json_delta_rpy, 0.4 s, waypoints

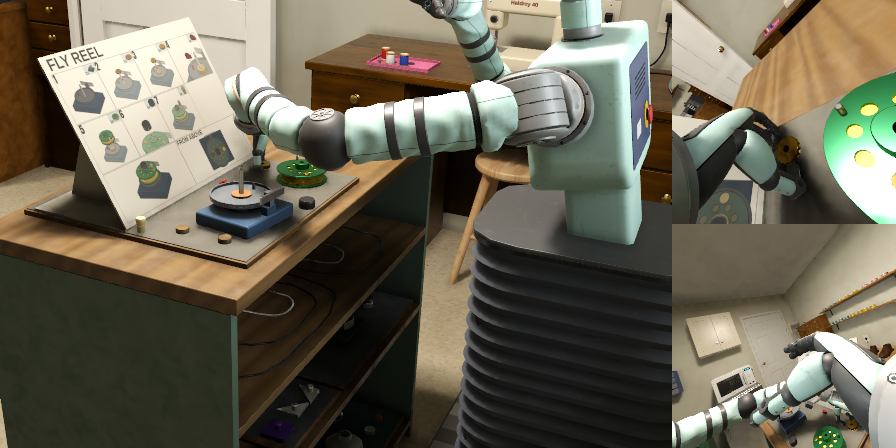R 383 -83 332, -33 93 -14, 85 36 40, 81, tips 13 -10 103, 18 89 104, 3 90 105. L 636 73 11, 0 0 -100, -43 90 0, 27, tips 13 -12 91, 13 -66 92, 5 -36 62. Camera -154 1488 601, 37 -84 -40, -91 -42 3

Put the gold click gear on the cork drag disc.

{"right": {"position": {"x": 0.3, "y": -0.1, "z": -0.2}, "rotation": {"roll": 0.0, "pitch": -0.1, "yaw": 0.0}}, "left": {"position": {"x": 0.1, "y": 0.0, "z": -0.2}, "grip": 0.22, "thumb": {"thumb_x": 1.0, "thumb_y": -4.9, "thumb_z": 0.0}, "index": {"index_x": 1.0, "index_y": 8.0, "index_z": 0.0}, "middle": {"middle_x": 0.0, "middle_y": 0.0, "middle_z": 0.1}}}
